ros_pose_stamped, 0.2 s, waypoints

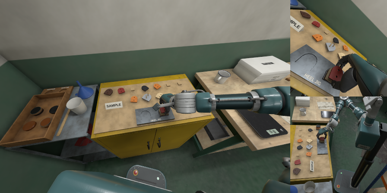R 448 -35 75, 0 0 -100, 92 38 0, 45, tips 15 17 124, 24 77 125, 6 77 125, -10 42 56, -22 42 50. Base. Head 12 51. Camera 128 12 558, 62 13 -78, 20 -98 0
pose: {position: {x: 0.4480, y: -0.0346, z: 0.0752}, orientation: {x: -0.557, y: -0.831, z: -0.002, w: 0.001}}
gripper: {position: 0.0452}
thumb: {thumb_x: 0.0154, thumb_y: 0.0167, thumb_z: 0.1245}
index: {index_x: 0.0240, index_y: 0.0768, index_z: 0.1251}
middle: {middle_x: 0.0062, middle_y: 0.0769, middle_z: 0.1250}
ring: {ring_x: -0.0100, ring_y: 0.0421, ring_z: 0.0562}
little: {little_x: -0.0220, little_y: 0.0420, little_z: 0.0505}
base: {forward: 0.0000, left: 0.0000, turn_left: 0.000}
head: {pan: 0.204, tilt: 0.887}

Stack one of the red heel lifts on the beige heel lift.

pose: {position: {x: 0.4480, y: -0.0348, z: 0.0698}, orientation: {x: -0.556, y: -0.831, z: -0.002, w: 0.000}}
gripper: {position: 0.0302}
thumb: {thumb_x: 0.0174, thumb_y: 0.0453, thumb_z: 0.1173}
index: {index_x: 0.0224, index_y: 0.0620, index_z: 0.1221}
middle: {middle_x: 0.0059, middle_y: 0.0619, middle_z: 0.1211}
ring: {ring_x: -0.0105, ring_y: 0.0416, ring_z: 0.0569}
little: {little_x: -0.0215, little_y: 0.0416, little_z: 0.0505}
base: {forward: -0.0001, left: -0.0001, turn_left: 0.000}
